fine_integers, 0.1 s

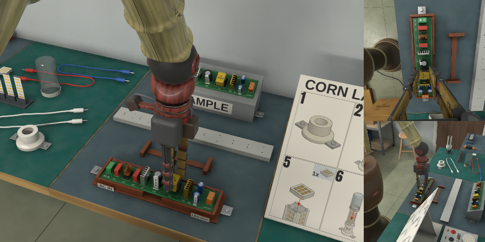R 518 131 920, 0 0 -100, 98 22 0, 29. Camera 54 -182 1520, 66 41 -63, 55 -84 2
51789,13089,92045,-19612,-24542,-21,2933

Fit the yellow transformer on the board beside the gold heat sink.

51821,13129,91770,-19613,-24542,-22,2539
